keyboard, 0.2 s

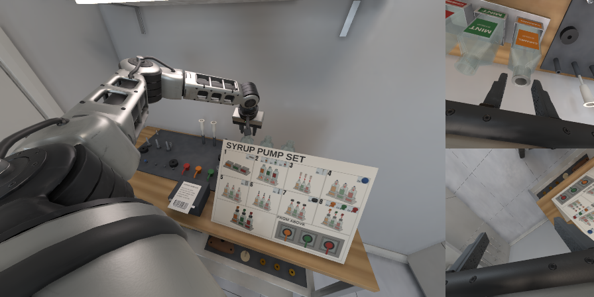R 434 116 -48, 0 100 0, -71 0 70, 110. L 111 354 544, 16 90 41, -94 0 35, 42. Base. Head 44 40. Camera 549, 0 64 77, 100 0 0

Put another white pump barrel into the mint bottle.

L> a1 r4 w1
